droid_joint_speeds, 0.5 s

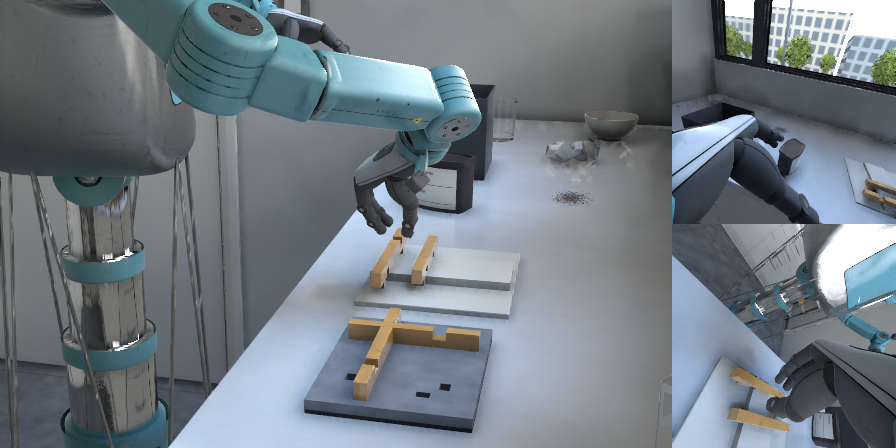R joints 47 47 -61 79 108 -77 -129, 415 -223 95, 25 31 -92, -74 67 2, 22, tips 15 28 125, 21 65 126, 4 65 125. L joints -17 14 24 140 55 -72 35, 354 236 243, 23 -74 -63, -96 -29 -1, 96, tips 15 12 123, 21 -106 124, 4 -106 125. Torso joints 458. Base. Camera 221 -1400 472, 9 95 -30, 100 -10 0

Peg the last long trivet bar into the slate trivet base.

[0.19, -0.45, -0.15, -0.34, -0.16, -0.35, -0.35, 0.77, 0.000, 0.000, 0.000, 0.000, 0.000, 0.000, 0.000, 0.000, 0.000, 0.00, 0.00, 0.00, 0.00, 0.00, 0.00, 0.00, 0.00, 0.000, 0.000, 0.000, 0.000, 0.000, 0.000, 0.000, 0.000, 0.000, 0.000, 0.000, 0.000, 0.000]
